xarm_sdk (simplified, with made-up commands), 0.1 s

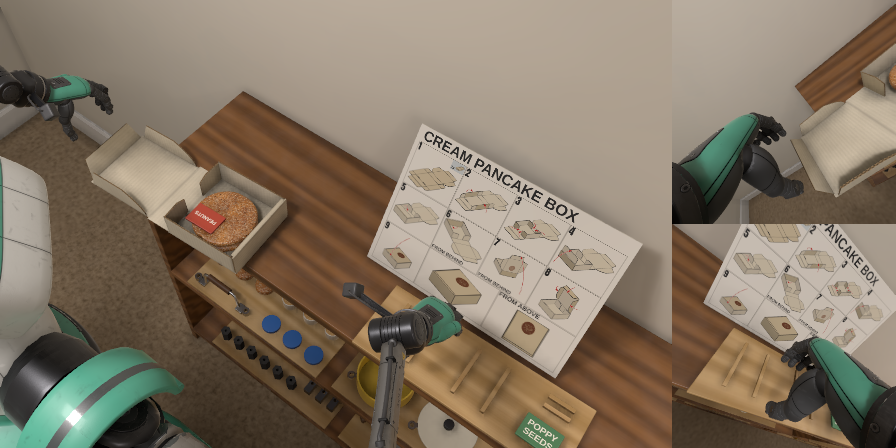R 513 -376 854, 1 0 -100, 99 -10 1, 66, tips 15 7 124, 21 87 126, 4 87 126, -13 87 121, -28 89 109. L 477 420 899, 8 -1 -100, -100 3 -8, 74, tips 15 -2 125, 21 -91 125, 4 -91 125, -13 -92 122, -28 -94 108. Base. Camera 13 -578 1948, 45 35 -82, 61 -79 0
right.set_servo_cartesian([513.3, -375.5, 854.2, 179.6, 0.0, 84.2])
right.set_gripper_position(581)
right.move_thumb(15.3, 6.5, 124.4)
right.move_index(20.7, 87.2, 125.7)
right.move_middle(4.0, 87.0, 125.7)
right.move_ring(-12.6, 87.3, 121.3)
right.move_little(-27.6, 89.3, 109.2)
left.set_servo_cartesian([477.5, 420.0, 898.5, -175.5, -0.4, -91.6])
left.set_gripper_position(654)
left.move_thumb(14.9, -2.4, 124.7)
left.move_index(21.1, -91.3, 125.2)
left.move_middle(4.1, -91.2, 124.9)
left.move_ring(-12.6, -92.1, 121.6)
left.move_little(-28.0, -93.5, 107.6)
base.move(0.0, 0.0, 0.0)

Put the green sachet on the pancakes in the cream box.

right.set_servo_cartesian([514.3, -430.5, 851.8, 179.6, 0.0, 82.7])
right.set_gripper_position(583)
right.move_thumb(15.4, 5.8, 124.4)
right.move_index(20.7, 87.0, 125.7)
right.move_middle(4.0, 87.2, 125.7)
right.move_ring(-12.6, 87.1, 121.3)
right.move_little(-27.6, 89.5, 109.2)
left.set_servo_cartesian([477.6, 420.1, 898.4, -175.6, -0.4, -91.6])
left.set_gripper_position(656)
left.move_thumb(14.7, -2.9, 124.7)
left.move_index(21.1, -91.4, 125.2)
left.move_middle(4.1, -91.3, 124.9)
left.move_ring(-12.6, -92.3, 121.6)
left.move_little(-27.9, -93.7, 108.0)
